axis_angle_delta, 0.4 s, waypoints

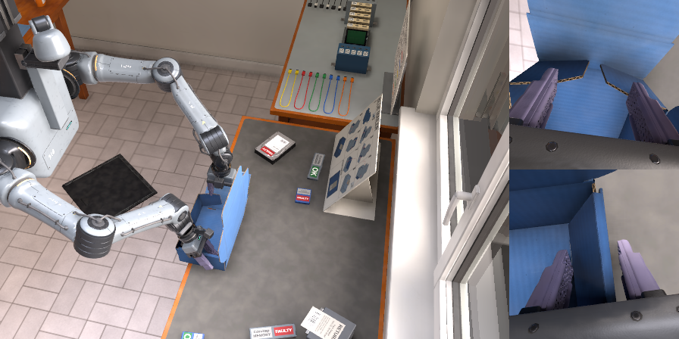R 598 -153 787, 51 -11 -85, -4 -99 10, 50. L 589 102 839, 0 0 -100, 100 -7 0, 76. Base. Camera 910 -1064 2310, -11 66 -74, 99 17 0

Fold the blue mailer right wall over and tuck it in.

right position: -0.1 0.0 -0.1; rotation: -0.29 -0.96 -0.01 0.2; gripper: 5.0
left position: -0.1 -0.9 -0.5; rotation: 0.04 0.98 0.21 0.6; gripper: 6.8
base: 0.0 0.0 0.0
